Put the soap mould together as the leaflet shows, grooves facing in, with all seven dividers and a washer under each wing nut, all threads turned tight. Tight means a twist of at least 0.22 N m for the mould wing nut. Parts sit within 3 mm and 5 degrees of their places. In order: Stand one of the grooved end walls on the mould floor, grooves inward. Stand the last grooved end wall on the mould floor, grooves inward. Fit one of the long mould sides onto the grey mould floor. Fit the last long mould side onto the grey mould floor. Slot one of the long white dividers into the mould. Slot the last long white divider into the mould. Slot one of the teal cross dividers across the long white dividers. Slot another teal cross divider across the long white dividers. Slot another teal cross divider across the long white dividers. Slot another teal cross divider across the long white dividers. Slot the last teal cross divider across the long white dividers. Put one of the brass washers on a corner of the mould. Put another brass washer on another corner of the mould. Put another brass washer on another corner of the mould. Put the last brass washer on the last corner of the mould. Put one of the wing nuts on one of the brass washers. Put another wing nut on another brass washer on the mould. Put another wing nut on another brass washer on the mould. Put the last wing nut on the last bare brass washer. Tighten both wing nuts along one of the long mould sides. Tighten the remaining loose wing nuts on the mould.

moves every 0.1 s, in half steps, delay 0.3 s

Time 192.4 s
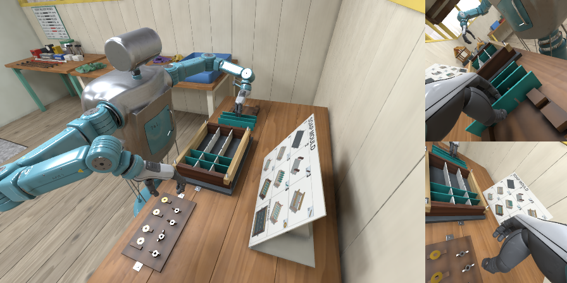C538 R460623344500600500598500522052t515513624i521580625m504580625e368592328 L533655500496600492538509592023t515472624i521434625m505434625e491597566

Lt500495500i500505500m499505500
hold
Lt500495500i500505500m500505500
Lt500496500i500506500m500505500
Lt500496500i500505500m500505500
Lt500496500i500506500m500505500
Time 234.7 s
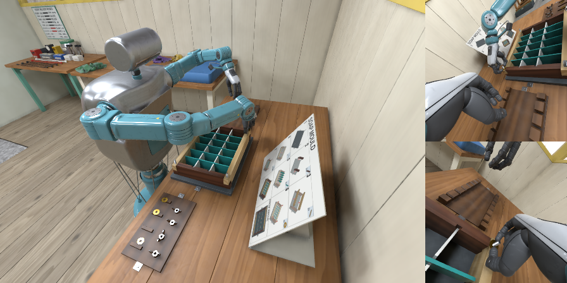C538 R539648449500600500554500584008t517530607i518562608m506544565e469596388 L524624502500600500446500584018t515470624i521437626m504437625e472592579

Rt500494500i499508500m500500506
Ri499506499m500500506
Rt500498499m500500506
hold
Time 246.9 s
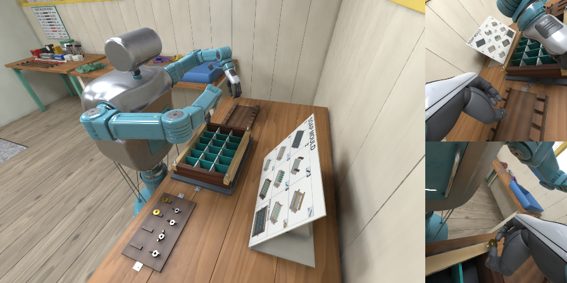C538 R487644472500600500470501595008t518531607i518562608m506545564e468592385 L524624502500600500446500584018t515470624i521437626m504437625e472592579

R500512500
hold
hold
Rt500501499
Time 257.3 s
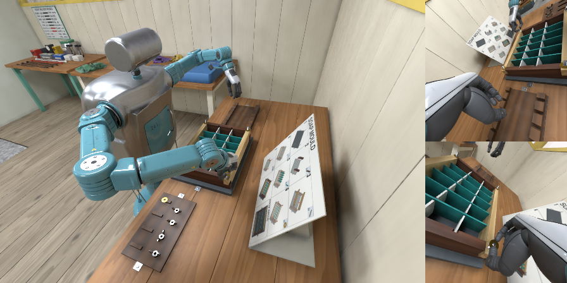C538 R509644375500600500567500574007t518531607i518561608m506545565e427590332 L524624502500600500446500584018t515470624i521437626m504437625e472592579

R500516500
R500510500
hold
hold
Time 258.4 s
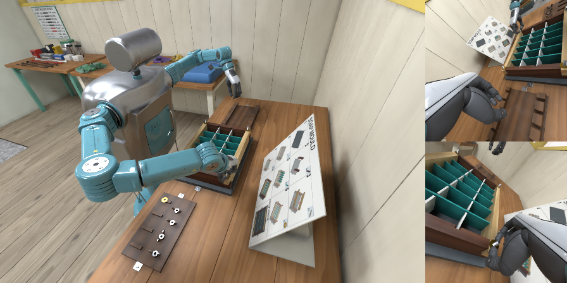C538 R509648375500600500567500574008t517530607i518561608m506545565e428591332 L524624502500600500446500584018t515470624i521437626m504437625e472592579

Rt499493501i499508500m500499504
Rt500495500i499507499m500499507
Rm500499507
R500496500t500500499m500500505
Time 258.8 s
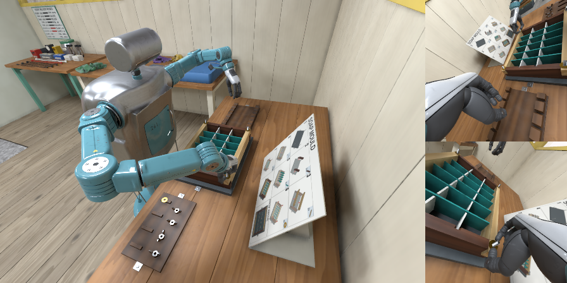C538 R509647375501600500567500574013t518527607i518565608m506545565e428591332 L524624502500600500446500584018t515470624i521437626m504437625e472592579

R500484500m500500503
R497466499500498500500m500500502
R484446497500494500500
R466434494500488500500m500500501e475472490
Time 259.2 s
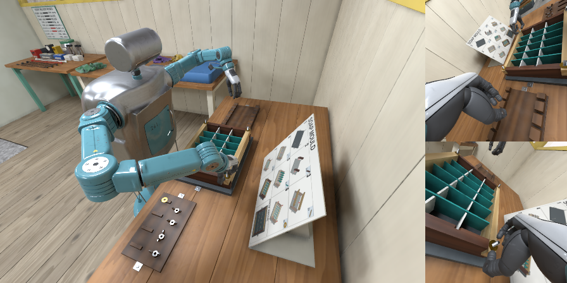C538 R509647375500600500567500574020t517523607i517571607m506543572e428591332 L524624502500600500446500584018t515470624i521437626m504437625e472592579

R433446487500478500500e450480480
R408470481500468500500e431496475
R391488477501462502500e417508473
R385498477501460502500e419512479
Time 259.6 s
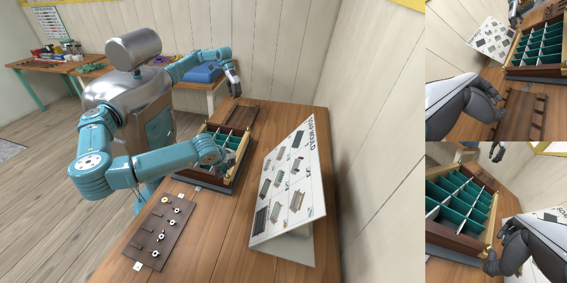C538 R504636374501600500563500578019t517523606i517571607m506543574e422586329 L524624502500600500446500584018t515470624i521437626m504437625e472593579

R383502478501460502500e419514483
R383502478501460502500e417510489
R383502478501460502500
R385504479501460502500
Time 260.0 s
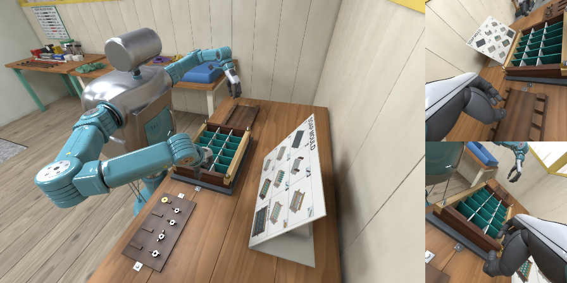C538 R482633370501600500540500592019t517523606i517571607m506543574e404588325 L524624502500600500446500584018t515470624i521437626m504437625e472592579

R394516480499462503500
R409532481499468503500
R439554486501478502500
R468570495
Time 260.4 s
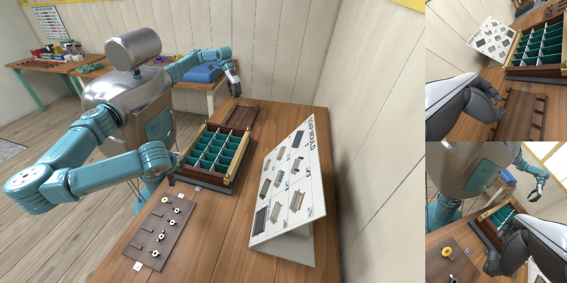C538 R458634365502600500514500599019t517523606i517571607m506543574e387591324 L524624502500600500446500584018t515470624i521437626m504437625e472592579

R489576498499496503500
R497572499
R500560500
R500546500
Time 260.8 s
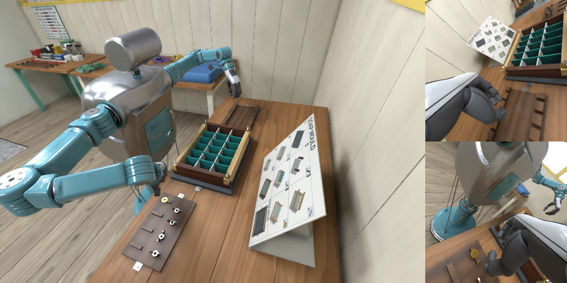C538 R447645363501600500501500600019t517523606i517571607m506543574e381594325 L524624502500600500446500584018t515470624i521437626m504437625e472592579

R500526500
hold
hold
hold
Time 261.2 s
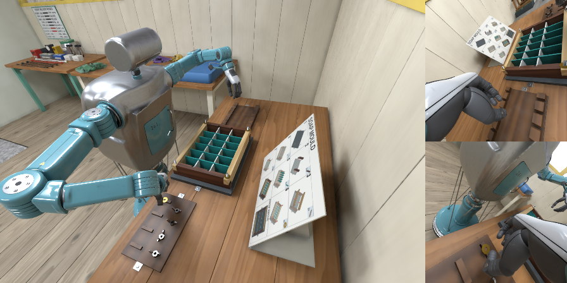C538 R447657363500600500500500600019t517523606i517571607m506543574e383596325 L524624502500600500446500584018t515470624i521437626m504437625e472592579

hold
R500514500
R501528502
R501534502
R500530500
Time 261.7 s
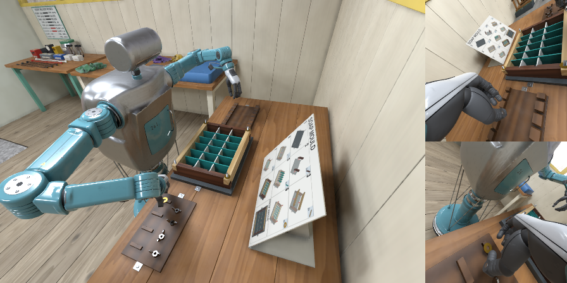C538 R447658363501600500500500600019t517523606i517571607m506543574e383596325 L524624502500600500446500584018t515470624i521437626m504437625e472592579

R498520501
hold
R500500500
hold
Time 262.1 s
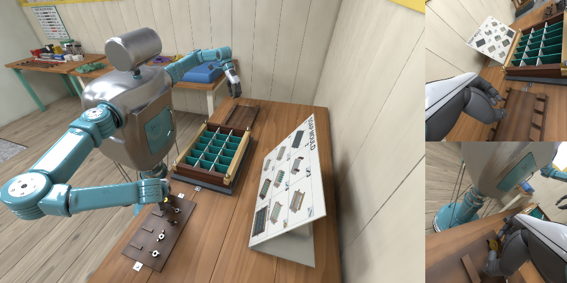C538 R447664363500600500500500600019t517523606i517571607m506543574e384597324 L524624502500600500446500584018t515470624i521437626m504437625e472592579

hold
Rt500505500i500495500
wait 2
Ri500495500
Rt500501500
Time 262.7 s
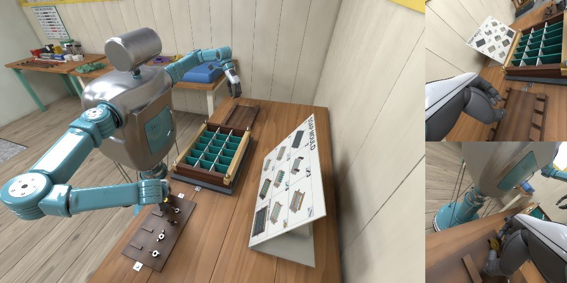C538 R447664363500600500500500600014t517526606i517568607m506543574e384597324 L524624502500600500446500584018t515470624i521437626m504437625e472592579

Rt500501500i500495500
Rt501503500i501495500
Rt501504500i501495500
Rt500500499i500499500
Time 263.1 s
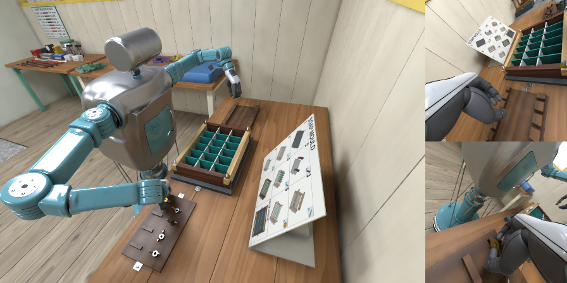C538 R447664363500600500500500600010t517528606i518563608m506543574e384597324 L524624502500600500446500584018t515470624i521437626m504437625e472592579

Rt500502498i500498498m500500498
Ri500497498m500500497
Rt500504499m500500497
R500494500m500500497
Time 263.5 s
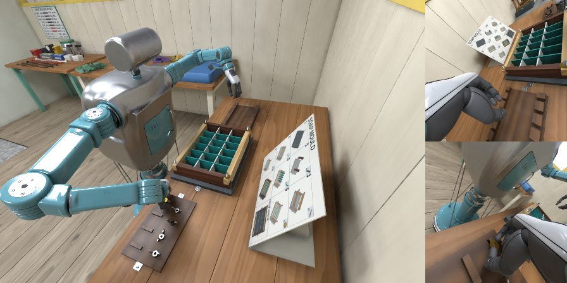C538 R447664363500600500500500600008t517529606i518561608m506543574e384597324 L524624502500600500446500584018t515470624i521437626m504437625e472592579

R500482500m500500497
R500466500t500502499i501496499m500500497
R500448500m500500497
R500436500
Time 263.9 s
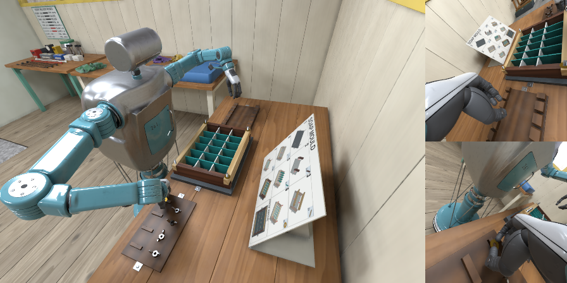C538 R447662363500600500500500600007t517531606i518561608m506544570e383597325 L524624502500600500446500584018t515470624i521437626m504437625e472592579

R501430502501498502500m500500497
R502430512501486502500
R507432529502468499500e543480495
R511448545500448500500
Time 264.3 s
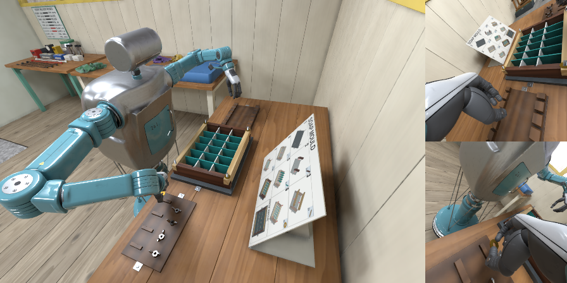C538 R447650363500600500500500600006t518531607i518561608m506544567e382595325 L524624502500600500446500584018t515470624i521437626m504437625e472592579

R514472559500434500500
R514492565501428502500
R515500567501426502500
R516500566500424500500e620490523
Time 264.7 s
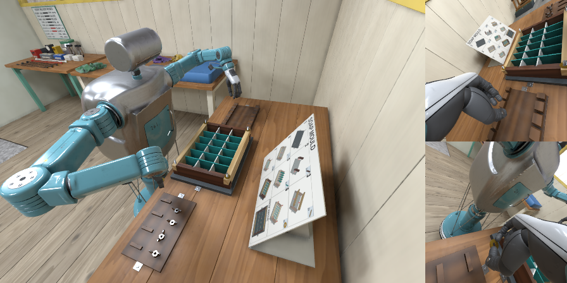C538 R449639372501600500467500594006t518531607i518561608m507544565e395591324 L524624502500600500446500584018t515470624i521437626m504437625e472592579

R515500567500424500500e617488533
R514500565500426500500e612490541
R514500565502428499500e610496553
R512504555502440499500e589498550
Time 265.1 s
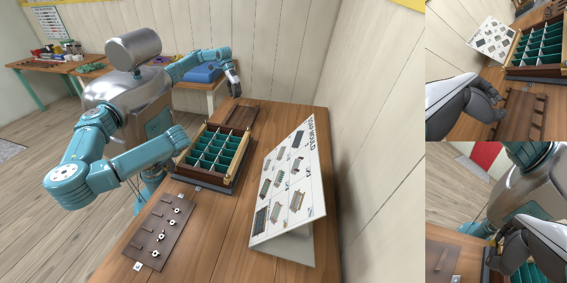C538 R452639385500600500423500564006t518531607i518561608m507544565e419590328 L524624502500600500446500584018t515470624i521437626m504437625e472592579

R510510539500458500500
R506512521500476500500
R501508508
R499502503500498500500
